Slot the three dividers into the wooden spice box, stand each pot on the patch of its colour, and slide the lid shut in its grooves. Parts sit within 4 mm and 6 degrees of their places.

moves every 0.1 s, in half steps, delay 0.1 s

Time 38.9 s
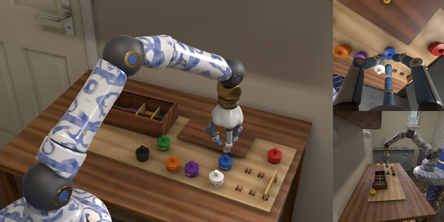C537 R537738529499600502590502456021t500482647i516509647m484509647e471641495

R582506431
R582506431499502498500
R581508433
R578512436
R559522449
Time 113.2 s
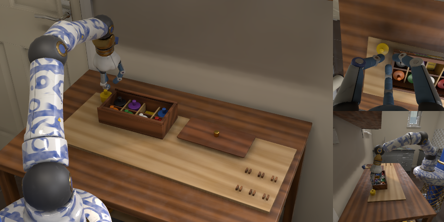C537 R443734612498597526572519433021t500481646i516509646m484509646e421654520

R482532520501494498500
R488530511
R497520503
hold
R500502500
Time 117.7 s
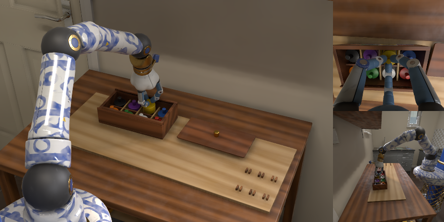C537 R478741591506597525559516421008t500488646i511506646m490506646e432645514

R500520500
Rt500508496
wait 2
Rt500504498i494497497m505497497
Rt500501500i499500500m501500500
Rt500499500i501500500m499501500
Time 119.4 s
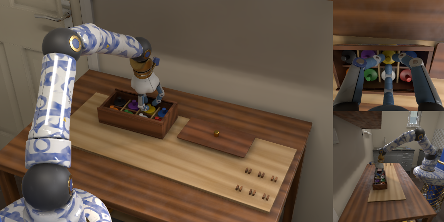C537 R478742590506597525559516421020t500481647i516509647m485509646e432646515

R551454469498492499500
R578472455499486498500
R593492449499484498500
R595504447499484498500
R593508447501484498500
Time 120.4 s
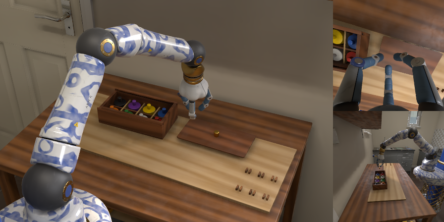C537 R519735568504597525577513438027t500479647i519511647m481511647e456643506

R562534467501494498500
R538540478
R517534491
R505522497
R500510500
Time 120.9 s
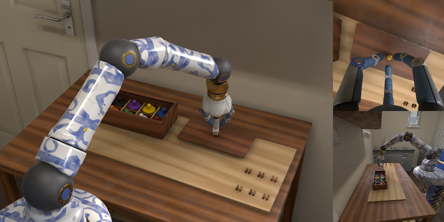C537 R533744559504597525580512442027t500479647i519511647m481511647e468649505

hold
hold
hold
R498508499
R499518498501500498500t500503500i497498500m503498500
R499522498t500505500i495497500m505497500
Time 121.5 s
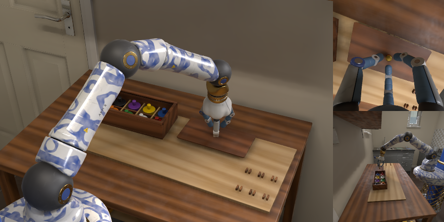C537 R533746559504597525580512442027t500479647i519511647m481511647e468650505

R498522499t500505500
R500518500t500505500i495497500m505497500
R500512500t500505500m505497500
Rt500505500i500500499m505497500
Rt500505497i492496496m507496496
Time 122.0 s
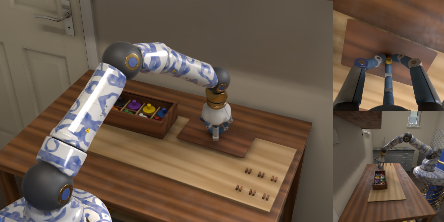C537 R533751559505597526580512442015t500485647i514508648m487507647e469651506

Rt500514492i480489488m517490489
Rt500521487i471484480m525485481
Rt500517491i477487485m520488486
Rt500516491
R500496500t500517490i477486484m520489486
R500482500i476486484
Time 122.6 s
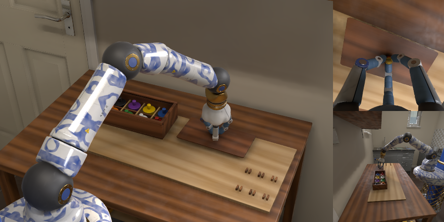C537 R533751559505597526580512442011t500486646i513508647m489506646e469652506

R500462500t500518490i476486483m521488485
R500430500i475485483
R495406503t500518489i475485482m522488484
R469410512t500521487i472483479m525486481
R441434524t500522486i470482477m527485479
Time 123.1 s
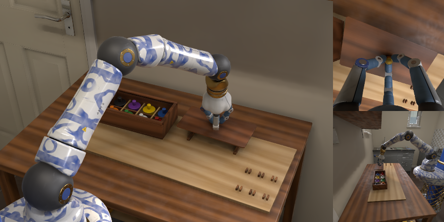C537 R533737559505596526580512442011t500487646i513508647m489506646e466646503

R416464537498498501500
R403486544
R398496547
R397498544498498501500
R397498544
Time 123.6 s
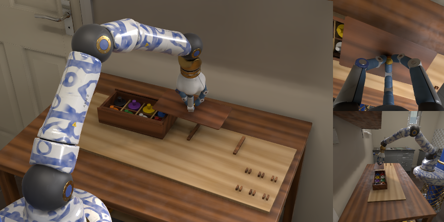C537 R514728567504597525581511442011t500487646i513508647m490506646e451638503

R397498544
R396496546499498502500e440498511
R397498544e442502512
R398498547
R399496545498498499500
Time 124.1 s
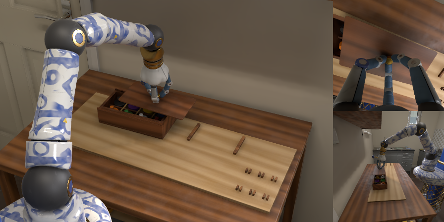C537 R483728581503597524582511443011t500487646i513508647m490506646e435636506

R397498544
R397498544i470481476m527486479
R399498545499500502500
R399498545499498502500
R398498547
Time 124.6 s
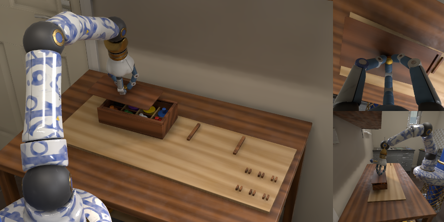C537 R455728593503597522582511444011t500487646i513508647m490506646e422639509

R396496546
R397498544499500502500
R399498545498498501500
R399502545
R404508542
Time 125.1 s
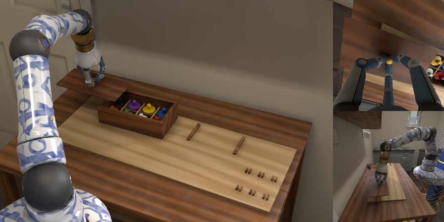C537 R430727604502598521582510444011t500487646i513508647m490506646e412647514

R433526530
R461542518
R485538508
R496524501
hold
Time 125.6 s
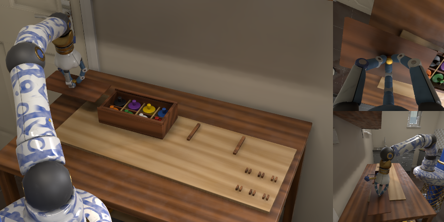C537 R412735612502598521583510445011t500487646i513508647m490506646e406658519

hold
Rt501521487i471481476m527487479
hold
hold
hold
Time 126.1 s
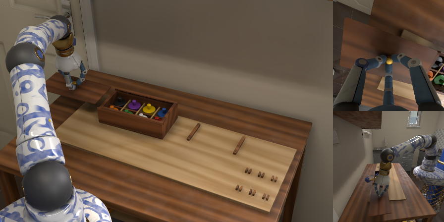C537 R412736612502598521583510445011t500487646i514507646m490506646e406658519

hold
Rt501521487i470481476m526486480
Rt501521487
Rt501521487
Rt501521487
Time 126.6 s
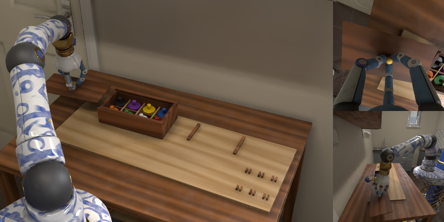C537 R412736612502598521583510445011t500487646i514507646m491507646e406658519

Rt501521487
R502500499501502498500t501521487i469482476
R503504497502506499500t502521487m525486481
R504506495502512499500t502521487
R506506495502514499500t502521487
R508504494502510499500t502521487
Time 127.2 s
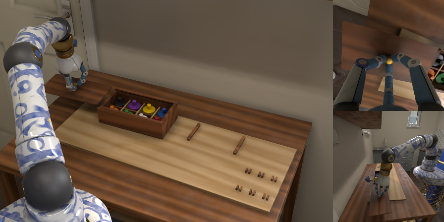C537 R413737611504597522580510440011t500487646i514507646m490507646e405657519

R510500495t502521487i469483476m525485481
R510498495t502521487
R510502495t502521487
R510504495t502521487
R509504497501500502500t502521487
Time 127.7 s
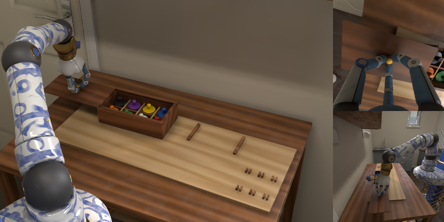C537 R415738610505597523578511438011t500487646i514507646m490507646e404656517

R509504497t502521487
R510500495t502521487
R510498495t502521487m524485481
R512498495t502521487
R512500495t502521487i469483475
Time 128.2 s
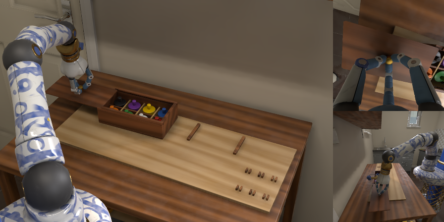C537 R418739609504597523578512438011t500487646i514507646m490507646e406654517

R511500493t502521487
R511500493t502522487m524486482
R507498496t502522487
Rt502522487
Rt502522487m524485482
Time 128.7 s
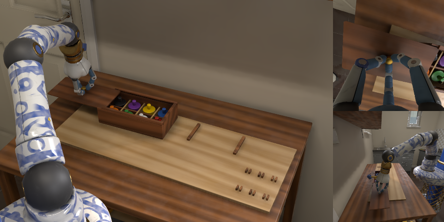C537 R420739608504597523578512438011t500487646i514507646m490506646e407653516

Rt502522487
Ri470484477m527484478
R510498495499500498500
R527498487
R546500478499500498500
R565500472
R574500468499500498500
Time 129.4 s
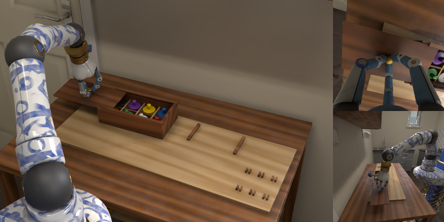C537 R427739605506597522578510438011t500487646i514507646m490506646e408651516

R577498467
R577498465
R576498464
R575498466
R574498468
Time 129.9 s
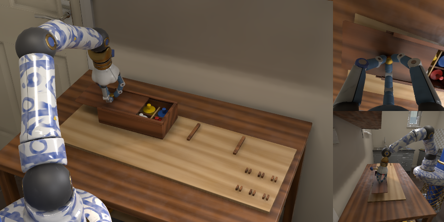C537 R448739596506597522578509438011t500487646i514507646m490506646e417644513

R572500468500500500500
R570500469
R555498477
R536498484
R522498490
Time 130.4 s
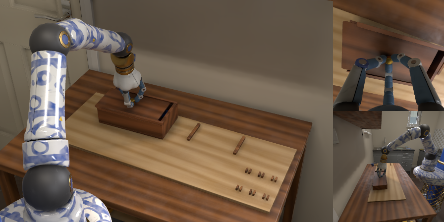C537 R465739588506597522578509438011t500487646i514507646m490506646e426640511

R517500493502500501500
R510500495
R505498497
hold
hold
hold
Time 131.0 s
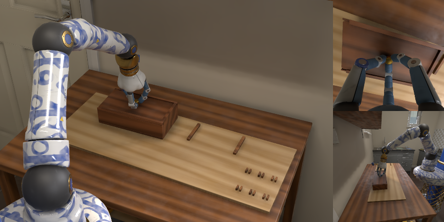C537 R467739587506597523578510438011t500487646i514507646m490506645e428640510

hold
hold
R500498500
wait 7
R502500499t500516491i477488486m520488486
Rt500505498i493496497m506496497
Rt500499500i501500500m499500500
Rt500499500i501501500m499501500
Rt500499499i501501499m499501499
R502500501t500499499i501501499m499502499
Rt500495500i504503500m494504500
Rt500495500i503503500m493504501
Rt500495500
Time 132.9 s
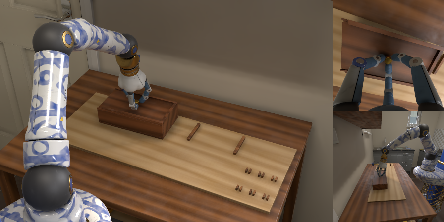C537 R468739587506597523578510438019t500482646i517508646m487508645e428640510

R498496499t500499500
R500482500i500501500
R501462498t500497500i503502500m496502500
R498434491507500498500t500491500i508505500m492505500
R494410479516502494500t500486500i512507500m488507500
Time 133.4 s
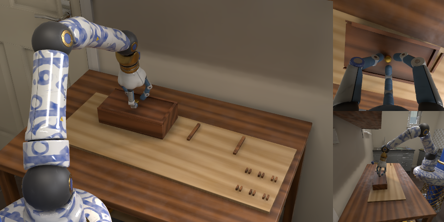C537 R468735587506597523578510438028t500478646i519511646m481511646e428638509

R486404456525500493500t500487500i512507500m488507500
R481416438527500494500i508505500
R482436434523500494500m496502500
R485458445516500494500
R490474464
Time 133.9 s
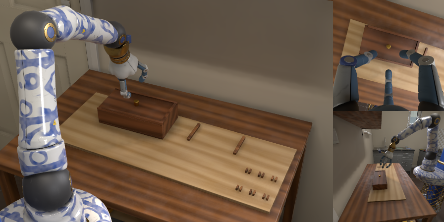C537 R465713576511590543579518441059t500462646i532519646m468519646e425620484

R494484479502500499500
hold
R499500498
hold
hold
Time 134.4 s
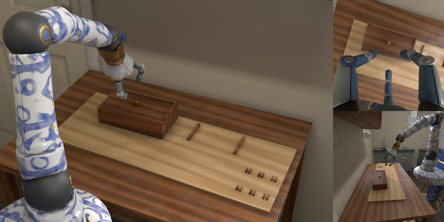C537 R463709570513588546579519442060t500462646i533519646m468519646e425616475

hold
hold
hold
hold
hold
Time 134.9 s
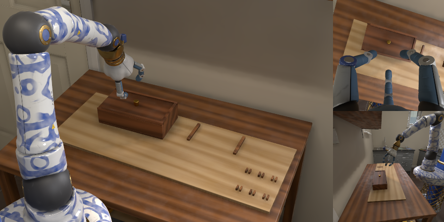C537 R463709570513588546579519442060t500462646i533519646m468519646e425616475

hold
hold
hold
hold
hold
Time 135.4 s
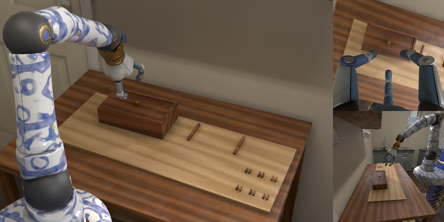C537 R463709570513588546579519442060t500462646i533519646m468519646e425616475

done
